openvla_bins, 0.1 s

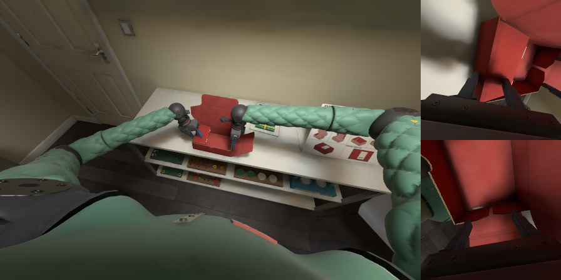R 140 -3 833, 0 58 81, 25 -79 57, 85. L -82 -22 860, 43 60 67, 87 -8 -49, 52. Base. Head 12 54. Camera 761, 0 -58 -82

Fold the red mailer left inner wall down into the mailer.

128 128 128 128 128 128 197 128 129 130 133 113 139 120 128 128 128 128 128
